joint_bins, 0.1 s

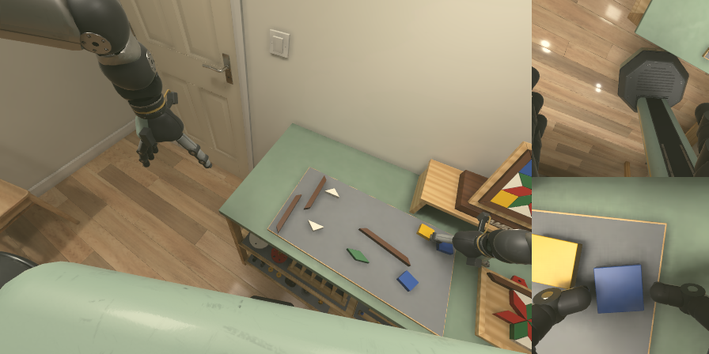R joints 58 85 -95 101 -35 -18 -158, 448 -530 35, 34 -8 -94, -23 -97 0, 45, tips 0 -32 129, 23 101 131, 0 30 131, -23 102 129. L joints -31 134 33 127 -61 25 -112, 427 287 321, 0 0 -100, 0 -100 0, 126, tips 0 76 145, 23 -74 147, 0 -74 147, -23 -74 147. Torso joints 865. Base. Camera 125 11 731, 57 10 -82, 17 -99 0

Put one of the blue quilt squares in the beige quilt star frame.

127 127 127 127 130 128 128 91 128 128 128 128 128 128 128 128 128 128 128 128 128 128 128 128 128 128 128 255 128 128 128 128 128 128 128 128 128 128 128 128 128 128 128 128
